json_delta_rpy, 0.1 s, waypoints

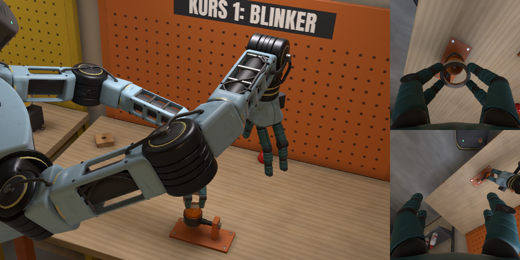R 536 -240 429, 0 0 -100, 0 100 0, 112, tips 19 -66 131, 19 66 131, -19 66 131, -19 -66 131. L 527 -5 134, 0 0 -100, 42 91 0, 42, tips 19 29 130, 19 -29 131, -19 -29 131, -19 30 131. Base. Camera -45 -951 1067, 43 72 -55, 86 -50 2

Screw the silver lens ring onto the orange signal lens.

{"right": {"position": {"x": 0.1, "y": -0.2, "z": -0.1}, "rotation": {"roll": -0.1, "pitch": -0.1, "yaw": 0.0}}, "left": {"position": {"x": -0.1, "y": -0.1, "z": 0.2}, "rotation": {"roll": 0.3, "pitch": 0.3, "yaw": -0.1}, "grip": 0.24, "thumb": {"thumb_x": -0.3, "thumb_y": -7.9, "thumb_z": -1.5}, "index": {"index_x": 0.0, "index_y": 13.9, "index_z": -3.8}, "middle": {"middle_x": 0.0, "middle_y": 13.7, "middle_z": -3.8}, "ring": {"ring_x": 0.0, "ring_y": -14.8, "ring_z": -3.7}}, "base": {"forward": 0.1, "left": -0.1, "turn_left": 0.0}}
